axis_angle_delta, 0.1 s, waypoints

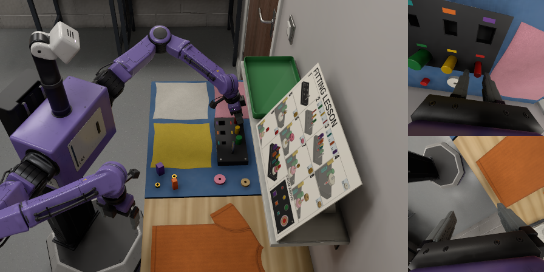R 390 -230 251, -1 0 -100, 100 0 -1, 94. L 542 496 60, 29 13 -95, -42 91 0, 32. Base. Camera 851 -734 1367, -24 61 -75, 93 38 2

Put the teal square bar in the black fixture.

right position: 0.0 -0.1 0.0
left position: 1.5 -0.4 0.6; rotation: 0.44 -0.89 0.13 3.9
